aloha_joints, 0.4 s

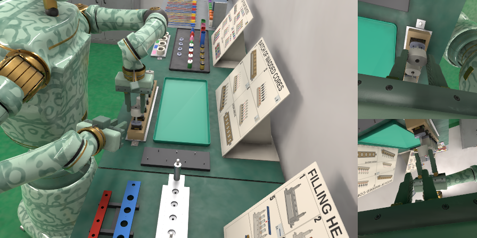R joints -32 66 45 135 152 -64 136, 359 -243 166, 26 91 -33, -96 28 1, 18. L joints 109 -4 -87 98 -120 112 -26, 379 -97 122, 0 0 -100, -100 3 0, 34. Torso joints 226. Base. Camera 540 -873 678, -2 80 -60, 100 6 5
[1.910, -0.069, -1.519, 1.702, -2.097, 1.955, -0.460, 0.31, -0.564, 1.147, 0.790, 2.363, 2.647, -1.122, 2.366, 0.16, 0.226, 0.000, 0.000, 0.000]

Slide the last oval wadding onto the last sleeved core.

[1.853, -0.067, -1.566, 1.716, -2.134, 1.903, -0.427, 0.31, -0.564, 1.147, 0.789, 2.363, 2.647, -1.122, 2.365, 0.16, 0.226, 0.000, 0.000, 0.000]
